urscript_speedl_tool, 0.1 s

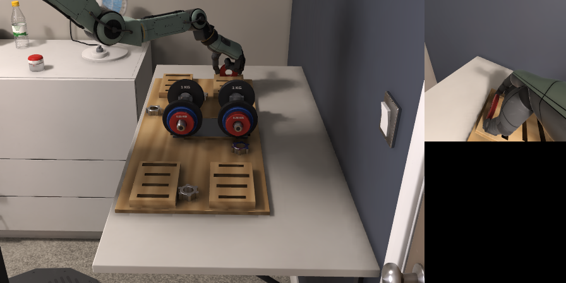R 65 680 1794, 1 95 31, 100 0 -2, 40, tips 20 16 149, 20 97 150, 8 52 86, -13 48 76. Base. Camera 738, 0 48 88, 100 -1 0

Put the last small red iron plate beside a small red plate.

speedl(in_tool([0.019, 0.001, -0.061, 0.00, 0.00, 0.00]), a=5)
rq_move(199)
set_thumb([0.001, 0.013, -0.005])
set_index([0.000, -0.009, -0.005])
set_middle([0.000, 0.000, -0.018])
set_ring([0.000, 0.000, -0.013])
set_base([0.000, 0.000, 0.00])
